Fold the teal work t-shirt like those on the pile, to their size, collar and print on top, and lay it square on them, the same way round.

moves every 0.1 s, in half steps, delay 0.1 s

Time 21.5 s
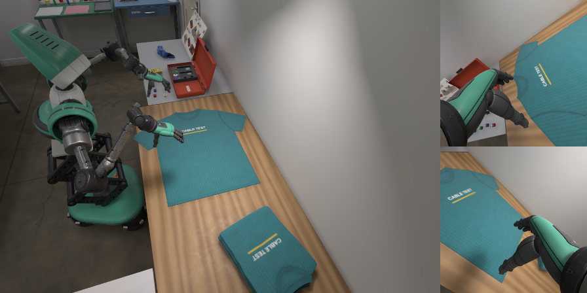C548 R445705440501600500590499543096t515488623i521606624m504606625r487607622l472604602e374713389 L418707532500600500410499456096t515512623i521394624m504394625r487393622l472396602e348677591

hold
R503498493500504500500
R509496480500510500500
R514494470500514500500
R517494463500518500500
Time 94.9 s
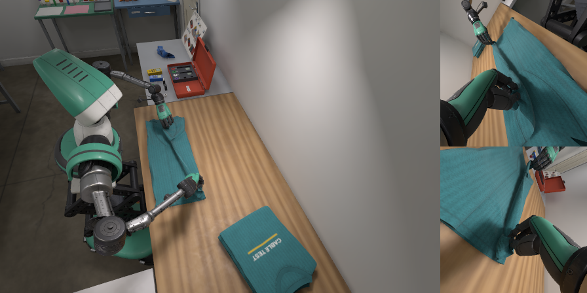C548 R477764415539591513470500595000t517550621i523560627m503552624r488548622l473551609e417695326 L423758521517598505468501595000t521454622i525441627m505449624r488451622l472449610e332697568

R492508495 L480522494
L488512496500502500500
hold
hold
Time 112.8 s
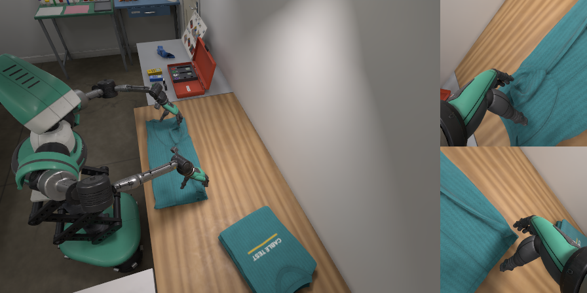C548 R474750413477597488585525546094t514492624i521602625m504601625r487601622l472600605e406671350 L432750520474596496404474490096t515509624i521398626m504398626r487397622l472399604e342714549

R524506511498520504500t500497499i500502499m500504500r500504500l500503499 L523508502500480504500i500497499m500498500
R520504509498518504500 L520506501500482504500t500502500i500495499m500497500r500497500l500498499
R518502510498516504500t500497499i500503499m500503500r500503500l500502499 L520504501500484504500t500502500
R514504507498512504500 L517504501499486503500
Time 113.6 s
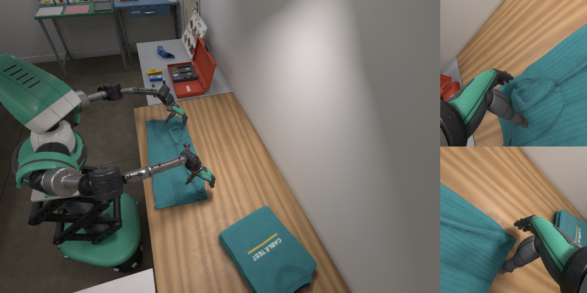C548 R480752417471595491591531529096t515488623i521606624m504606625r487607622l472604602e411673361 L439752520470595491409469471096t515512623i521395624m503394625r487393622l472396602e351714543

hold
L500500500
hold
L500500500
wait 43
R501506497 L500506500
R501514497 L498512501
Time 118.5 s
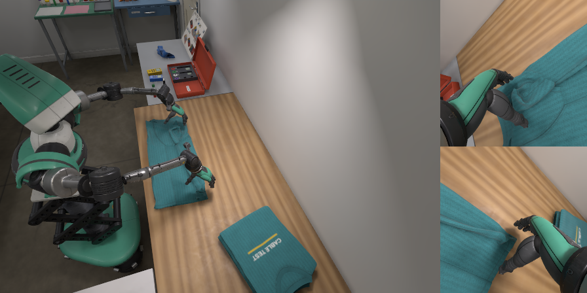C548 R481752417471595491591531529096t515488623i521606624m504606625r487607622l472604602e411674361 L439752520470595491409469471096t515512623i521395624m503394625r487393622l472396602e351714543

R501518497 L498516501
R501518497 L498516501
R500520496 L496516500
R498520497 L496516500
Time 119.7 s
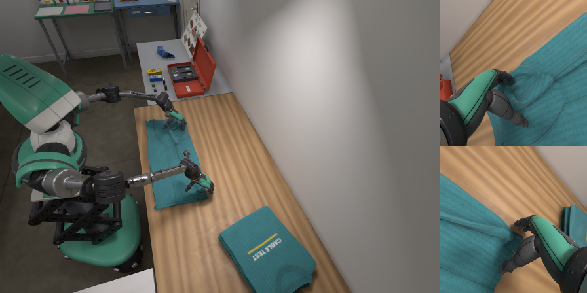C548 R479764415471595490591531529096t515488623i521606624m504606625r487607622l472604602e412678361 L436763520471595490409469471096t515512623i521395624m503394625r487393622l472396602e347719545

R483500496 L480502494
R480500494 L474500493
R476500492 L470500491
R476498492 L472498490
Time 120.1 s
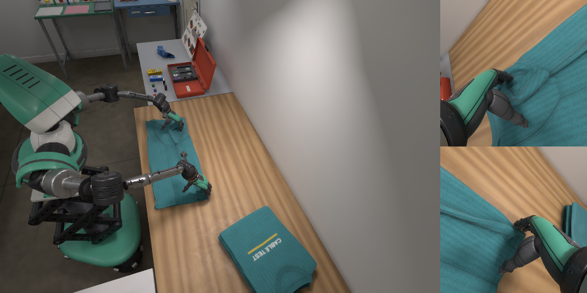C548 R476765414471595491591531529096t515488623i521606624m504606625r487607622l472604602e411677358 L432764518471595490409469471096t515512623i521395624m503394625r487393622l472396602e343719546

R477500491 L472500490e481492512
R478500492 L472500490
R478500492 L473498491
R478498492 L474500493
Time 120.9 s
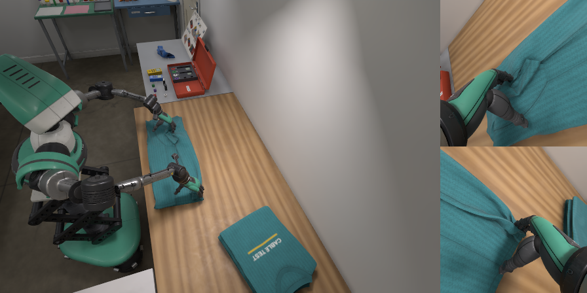C548 R466765411471595491591530529096t515488623i521606624m504606625r487607622l472604602e407673352 L420764514471595490409469471096t515512623i521394624m503394625r487393622l472396602e335718551

R482498495 L480500494
R483498496 L481498493
R485498495 L481498493
R485496495 L482498495
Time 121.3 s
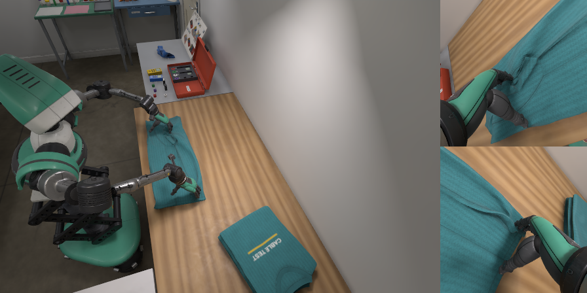C548 R463764409471595491591531529096t515488623i521606624m504606625r487607622l472604602e405672349 L416763513471595490409469471096t515512623i521394624m503393625r487393622l472396602e332718552

R488498496 L485500495
R488498496 L488500496
hold
Lm501500500
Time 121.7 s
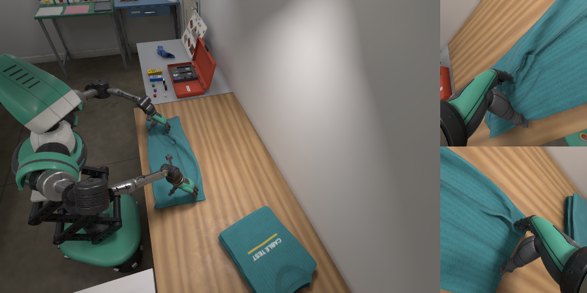C548 R460764409471595491591531529096t515488623i521606624m504606625r487607622l472604602e404671347 L412763512471595490409469471096t515512623i521394624m503393625r487393622l472396602e330718552

hold
Lm501501500
Lm500501500
hold
hold
hold
hold
hold
hold
hold
hold
hold
Lm499500500
hold
hold
hold
hold
Lm501501500
hold
hold
hold
hold
hold
hold
hold
hold
hold
hold
Lm499500500
hold
hold
hold
hold
Lm501500500
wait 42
R503500501 L500500500t500498501i500502501m500503500r500502500l500501501
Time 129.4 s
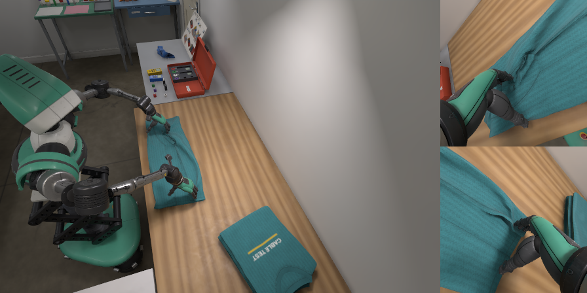C548 R460764408471595491591531529096t515488623i521606624m504606625r487607622l472604602e404671347 L412763512471595490409469471096t515512623i521394624m504393625r487393622l472396602e329718553

R504500502 L503500501499498503500t500495501i500505501r500503500l500502501
R507502503 L505500504500498504500t500494502i500506502m500501501r500507500l500505503
R507502503 L507500503500500504500t500487503i500508502m500502501r500507500
R507500503 L506500501t500496500i500503500m500505500r500502500l500501500
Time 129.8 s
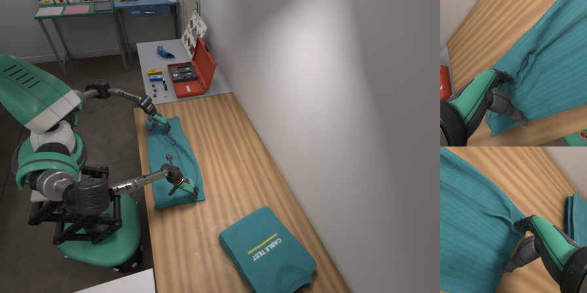C548 R461764409471595491591531529096t515488623i521606624m504606625r487607622l472604602e404671348 L413763513469595490410467470095t515507624i521399626m504395625r487399622l472399604e331718552

R507500503 L506500501498500501500t500498500i500503500m500504500r500504500l500503501
R507500503 L504500502499500503500i500502499m500504500l500502501
R509500503500498500500 L507500503499500503500i500503500m500505500l500501501
R509500503 L507500503499500503500i500503500r500503500l500503502
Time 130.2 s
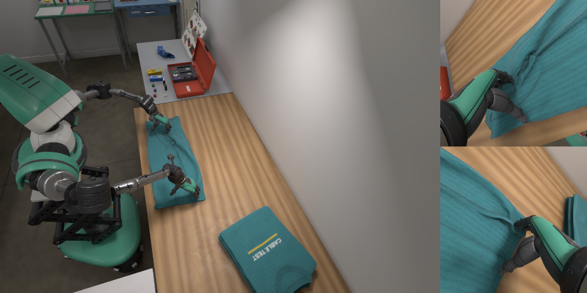C548 R462764409471595491591531529096t515488623i521606624m504606625r487607622l472604602e405672349 L414764513467594490411465471086t515503625i521404626m504400626r487403622l472402606e332718552

R509500503 L507500503499500503500t500498499i500504500m500504500r500504500l500502501
R508500502 L504500502499500503500t500506499m500505500l500503501
R508500502 L504500502i500504500r500504500l500503501
R509498503 L505500504498500501500i500504500m500505500r500504500
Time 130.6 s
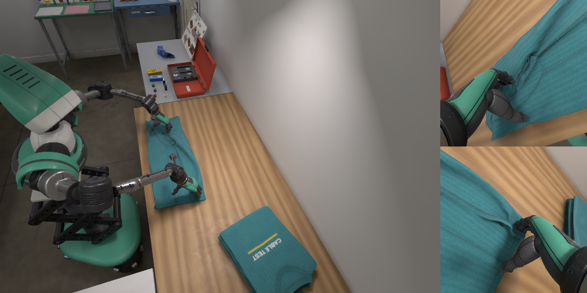C548 R464765410471595490590531530096t515488623i521606624m504606625r487607622l472604602e406672350 L415764513465593489411464471083t515505625i521408626m504406625r487407622l472405607e334718551

R512498504 L507500503498500504500i500504500m500505500r500504500l500505502
R510498505 L506500501i500504500m500505500r500504500l500505502
R509498503 L506502501499500503500i500504500m500505500r500504500l500507501
R508498502 L505502504499500503500i500504500m500505500r500504500
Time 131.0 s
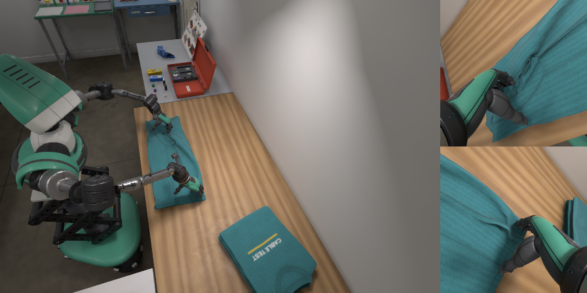C548 R467764411471595490590531530096t515488623i521606624m504606625r487607622l472604602e407673352 L417764514463592488412462472081t515508624i521413626m504412625r487412622l472411609e336719550

R508498502 L504500502i500504500m500505500r500505500l500504500
R507496503 L504500502499500503500i500504500m499505500r500505500l500503500
R506492501 L507502503i500504500m499505500r500505500l500505500
R504490502 Li500505500m500505500r500505500
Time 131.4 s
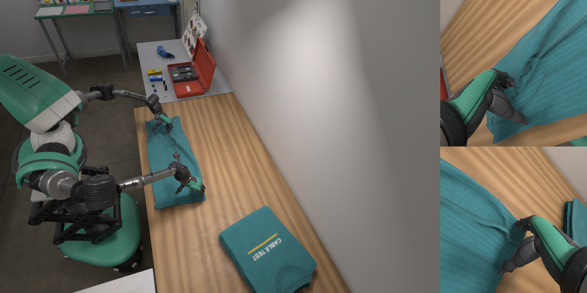C548 R469764412471595490590531530096t515488623i521606624m504606625r487607622l472604602e408673353 L418764515461591488413459472076t515508624i521417626m504418625r487418622l472417609e337719550

R504486502 L504500502i500505500m500505500r500505500l500505500
R503482501 L504500502i500505500m500505500r500505500l500503500
R503478501 L504502502t500492502m500502500r500505500l500504500
R503478501 L504502502t500479503i500509499m500504499r500504500l500503500
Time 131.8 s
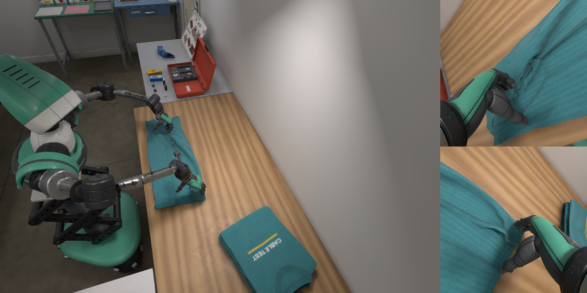C548 R469761412471595490590531530096t515488623i521606624m504606625r487607622l472604602e408673353 L419765515461591488413459472070t515508624i521423626m504424626r487424622l472422609e338719549

R500480500 L505502504t500496500i500505500m500505500r500504500l500504500
R499482498 L507500503t500496498i500505500m500505500r500504500l500504500
R499480498 L506500501t500500498i500504500m500504500r500505500l500505500
R497480499 L504502502t500494499m500504500
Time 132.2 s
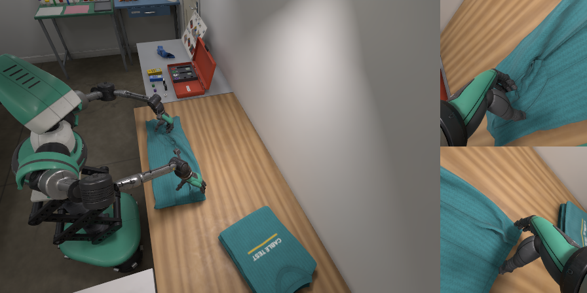C548 R470757412471595490590531530096t515488623i521606624m504606625r487607622l472604602e407671352 L420765516461591488413459472053t515497625i521429625m504429625r487429622l472427609e339719549

R497480499 L504502502t500489500i500505500m500505500r500505500l500505500
R497480499 L506502501t500488500m500505500
R497480499 Lt500487500i500505500m500505500r500505500l500505500
R494480499 L504500502t500486500m500504500
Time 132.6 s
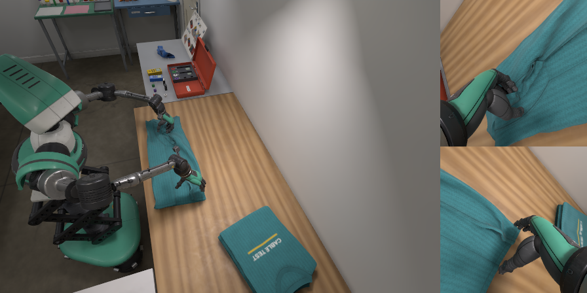C548 R469752412471595490590531530096t515488623i521606624m504606625r487607622l472604602e406670351 L421766516461591488413459472036t515486625i521435625m504434625r488434622l472432609e339719548

R494480499 L504502502t500486500i500505500m500505500r500505500l500505500
R494480499 L506502501t500486500m500504500
R496480498 L504502502t501491498i500506499m500504499r500507500l500507500
R496482498 L504500502t502481493i499513496m500508497r500508500l500508500
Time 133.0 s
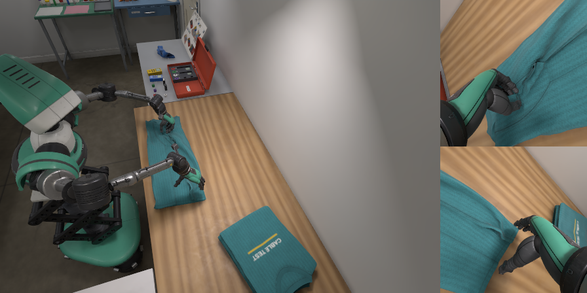C548 R468748411471595490590531530096t515488623i521606624m504606625r487607622l472604602e404668350 L422766516461591488413459472014t515469625i521440625m504440625r488439622l472437609e340720548

R494482499 L504500502t500497500i500504500m500504500r500505500l500504500
R493482500 L506502501i500502501m500503501r500506499l501506500
R494482499501500502500 L506502501t499504503i500501502m500502502r500506499l500505500
R493484497 Lt500498501i500504501m500504501l500505500
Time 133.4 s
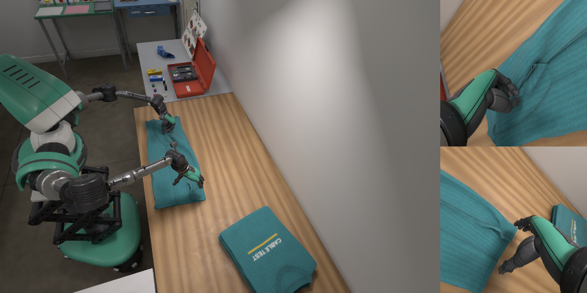C548 R467744411471595490590531530096t515488623i521606624m504606625r487607622l472604602e403667349 L423766517461591488413459472004t515464624i521446625m504445625r487447622l472445609e341720547

R493484497 Lt500495500i500506499m500505500r500505500l500505500
R494484499 Lt500494500i500507499m500506500
R496486498 Lt500494500m500506500
R497492499 Lt500494500
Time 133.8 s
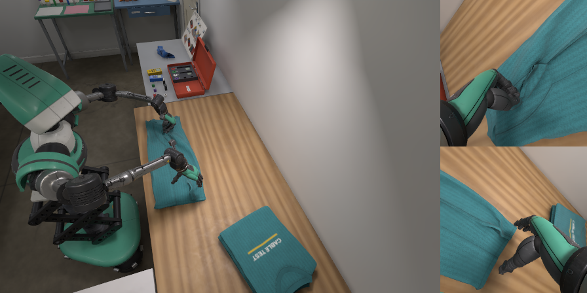C548 R466741411470595491590531530096t515488623i521606624m504606625r487607622l472604602e402666348 L424766517461591488413460472000t515461625i521450625m504450626r487453622l472451610e341720547

Lt500492499m500503499
Lt501488496i499505498m501504497
Lt503474489i498513494m501508495
L498498501t505463480i497519490m501512493
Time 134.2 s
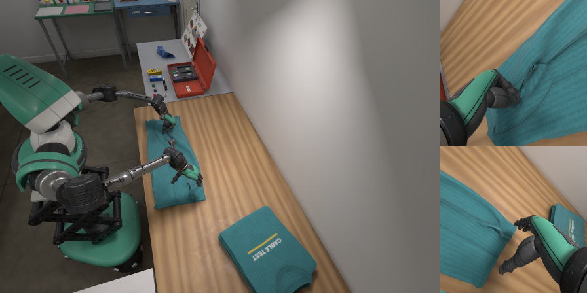C548 R466741411470595491590531530096t515488623i521606624m504606625r487607622l472604602e401665347 L424767517461591488413460472000t514460626i521452625m504451626r487453622l472451609e341720547

L500492500501500497500t506460478i497520490m501513493
L500486500501500494500
L501478502503500493500
L501474502502500492500
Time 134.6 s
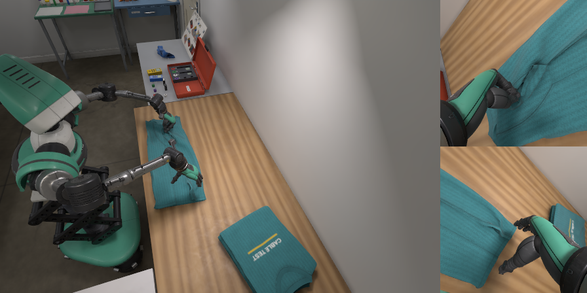C548 R466741411470595491590531530096t515488623i521606624m504606625r487607622l472604602e401665347 L424765517464592488412462472000t514456624i521452625m505451627r487453622l472451609e340719548

L500474500502500492500
L500474500503500491500
L500474500503500491500
L500474500502500492500e491486508
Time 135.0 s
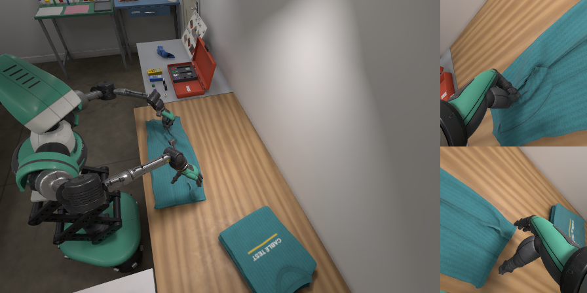C548 R466741411470595491590531530096t515488623i521606624m504606625r487607622l472604602e401665347 L424759517470595490410469471000t513456624i521452625m505451627r487453622l472451609e339718549

L501478502503500493500
L500482500503500493500
L500490500
hold
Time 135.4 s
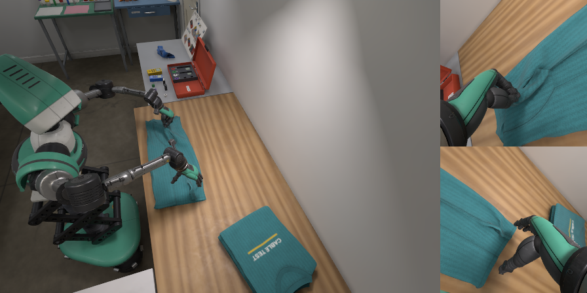C548 R466741411470595491590531530096t515488623i521606624m504606625r487607622l472604602e401665347 L424755517475597492408474470000t513456624i521453625m505451627r487453622l472451609e337716550

hold
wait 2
L503488501501500497500
L507478503503500493500
L509470503503500491500
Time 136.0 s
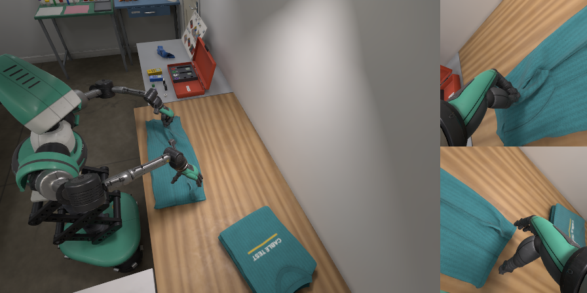C548 R466741411470595491590531530096t515488623i521606624m504606625r487607622l472604602e401665347 L425754518476597492408474470000t513456624i521453625m505451627r487453622l472451609e337716550

L510466505503500491500
L513464506503500491500
L516464506502502489500
L519466507504502488500
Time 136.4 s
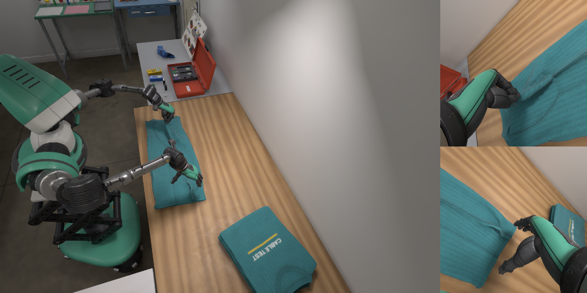C548 R466741411470595491590531530096t515488623i521606624m504606625r487607622l472604602e401665347 L427748519482598494407481470000t513456624i521453625m505451627r487453622l472451609e337714551

L521464510506500487500
L525466510506500487500
L528468510503500486500
L532468513505500485500
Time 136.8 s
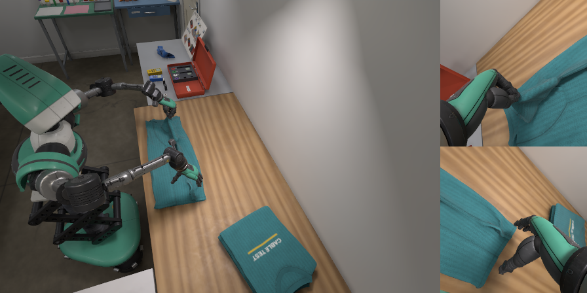C548 R466741411470595491590531530096t515488623i521606624m504606625r487607622l472604602e401665347 L433740521492600498405491470000t513456624i521453625m505451627r487453622l472451609e339712551

L537468514506500484500
L540470515505500485500
L540472515505500485500
L543478515506500484500
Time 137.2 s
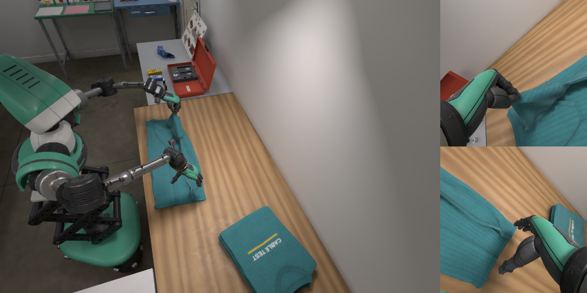C548 R466741411470595491590531530096t515488623i521606624m504606625r487607622l472604602e401665347 L441733524503600501405503470000t513456624i521453625m505451627r487453622l472451609e341711550

L543486515506500484500e513494494
L542494514503500486500
L542498514502500489500
L540502515503500491500
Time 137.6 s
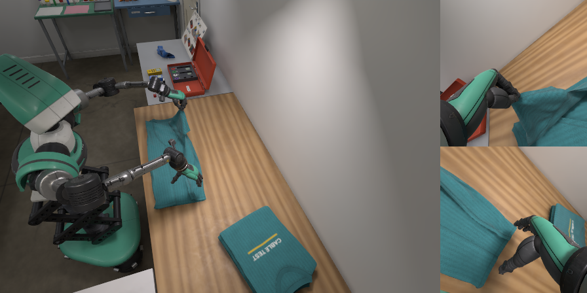C548 R466741411470595491590531530096t515488623i521606624m504606625r487607622l472604602e401665347 L451730527513599504406514470000t513456624i521453625m505451627r487453622l472451609e345711548

L540502515503500491500
L539502513502500492500
L535504511503500493500
L533506510503500493500
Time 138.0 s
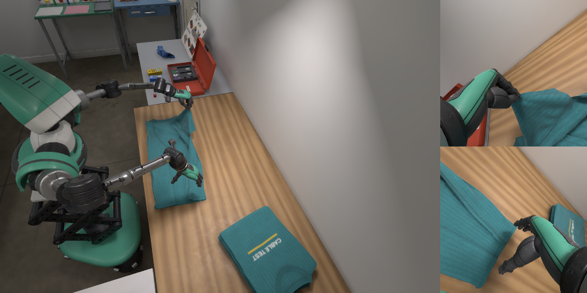C548 R466741411470595491590531530096t515488623i521606624m504606625r487607622l472604602e401665348 L460730530519598506407520471000t513456624i521453625m505451627r487453622l472451609e349712545

L531506511503500493500
L528506510503500493500
L523506507
L512504504
